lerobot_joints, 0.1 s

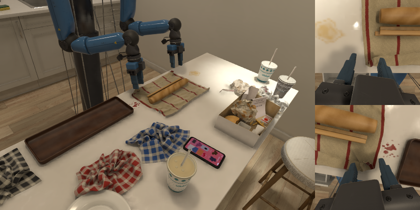R joints -30 -2 112 -6 -96 6, 425 -45 992, 25 2 -97, 37 -92 8, 50. L joints 15 -11 119 6 -94 -24, 414 283 990, 27 -3 -96, -18 -98 -2, 50. Torso joints 838. Base. Camera 1043 -650 1560, -49 61 -63, 73 67 9
{"right_j1.pos": -30.0, "right_j2.pos": -2.4, "right_j3.pos": 111.8, "right_j4.pos": -6.3, "right_j5.pos": -96.3, "right_j6.pos": 6.1, "right_grip.pos": 53, "left_j1.pos": 15.0, "left_j2.pos": -10.6, "left_j3.pos": 119.2, "left_j4.pos": 5.6, "left_j5.pos": -93.7, "left_j6.pos": -24.4, "left_grip.pos": 53, "t1.pos": 837.6, "forward.pos": 0.0, "left.pos": 0.0, "turn_left.pos": 0.0}

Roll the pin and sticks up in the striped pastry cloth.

{"right_j1.pos": -30.6, "right_j2.pos": -4.4, "right_j3.pos": 113.3, "right_j4.pos": -7.4, "right_j5.pos": -93.8, "right_j6.pos": 14.5, "right_grip.pos": 53, "left_j1.pos": 14.0, "left_j2.pos": -12.4, "left_j3.pos": 120.1, "left_j4.pos": 5.5, "left_j5.pos": -91.2, "left_j6.pos": -19.9, "left_grip.pos": 53, "t1.pos": 837.6, "forward.pos": 0.0, "left.pos": 0.2, "turn_left.pos": 0.0}
